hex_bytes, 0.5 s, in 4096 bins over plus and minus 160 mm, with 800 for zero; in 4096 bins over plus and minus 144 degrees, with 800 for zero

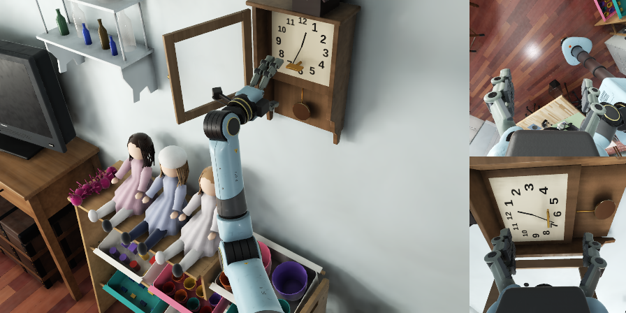R 74 598 1032, 60 -1 80, 0 100 1, 104. L -732 684 520, 0 100 0, 99 0 14, 104. Camera 2304, -4 63 77, 100 6 0

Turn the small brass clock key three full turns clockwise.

807802759800800800000801801800800800800000
